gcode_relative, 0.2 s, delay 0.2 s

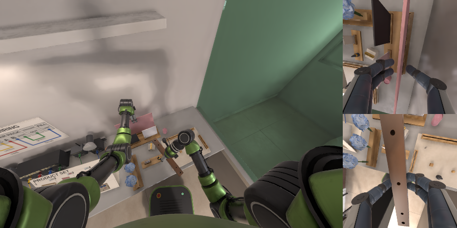R 333 8 1088, 8 23 -97, 63 -77 -13, 27, tips 0 -24 145, 12 21 146, -12 21 146. L 675 279 1019, -15 -6 -99, 92 36 -16, 24, tips 0 21 145, 12 -20 146, -12 -20 146. Base. Camera 109 -4 1831, 60 -4 -80, -6 -100 0

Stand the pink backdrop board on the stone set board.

T1 G91 G1 X0.0 Y0.0 Z0.0 A0.0 B0.0 C0.0 S12.7
T2 G91 G1 X0.2 Y0.4 Z-0.2 A0.0 B0.0 C0.0 S24.7
